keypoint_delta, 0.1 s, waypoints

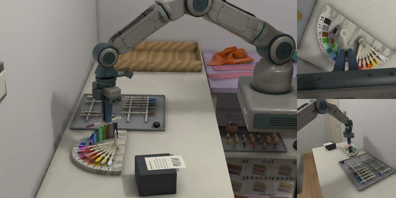R -138 690 1538, 0 100 0, 60 0 -80, 7. Base. Camera 806, 0 37 93, 100 0 0

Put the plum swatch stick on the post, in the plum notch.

R488510456511500498489500502 B500500500
